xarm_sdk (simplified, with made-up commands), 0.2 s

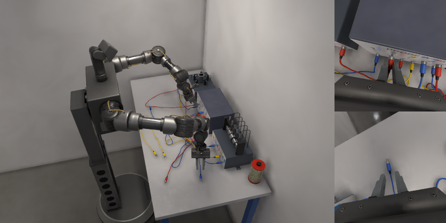R 515 -419 64, -13 -43 -89, -95 30 0, 26. L 665 99 117, 46 -2 -89, -5 -100 0, 13. Base. Camera 133 -1316 1413, 16 72 -67, 97 -25 -4
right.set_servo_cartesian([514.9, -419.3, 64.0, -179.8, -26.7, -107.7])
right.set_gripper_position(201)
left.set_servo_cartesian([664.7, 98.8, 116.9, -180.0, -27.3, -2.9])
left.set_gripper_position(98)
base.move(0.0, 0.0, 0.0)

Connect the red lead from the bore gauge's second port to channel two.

right.set_servo_cartesian([517.5, -419.5, 62.3, -180.0, -26.8, -107.6])
left.set_servo_cartesian([689.2, 98.3, 116.7, -180.1, -28.9, -2.8])
left.set_gripper_position(0)
base.move(-0.4, 0.0, 0.0)
